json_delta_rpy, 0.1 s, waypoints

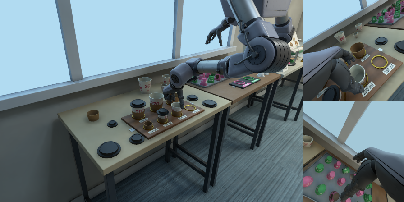R 404 -362 279, 0 0 -100, 100 0 0, 96, tips 15 -12 123, 26 105 124, 5 106 125, -16 106 122, -40 102 103. L 181 243 81, -6 -22 -97, -97 26 0, 75, tips 15 -1 124, 25 -92 126, 5 -92 125, -11 -40 66, -27 -38 59. Base. Camera -409 902 514, 69 -58 -44, -64 -77 0

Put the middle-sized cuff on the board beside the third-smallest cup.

{"right": {"position": {"x": -0.2, "y": 0.5, "z": -1.1}, "rotation": {"roll": 0.0, "pitch": -0.2, "yaw": 0.1}}, "left": {"position": {"x": 25.6, "y": 30.7, "z": 50.0}, "rotation": {"roll": -0.3, "pitch": 0.3, "yaw": 0.4}, "grip": 0.84, "thumb": {"thumb_x": 0.0, "thumb_y": 2.6, "thumb_z": 0.0}, "index": {"index_x": 0.0, "index_y": -2.8, "index_z": 0.0}, "middle": {"middle_x": 0.0, "middle_y": -2.7, "middle_z": 0.0}, "ring": {"ring_x": 0.0, "ring_y": 0.0, "ring_z": -0.8}, "little": {"little_x": 0.0, "little_y": 0.0, "little_z": -1.4}}, "base": {"forward": 0.3, "left": 0.5, "turn_left": 0.0}}
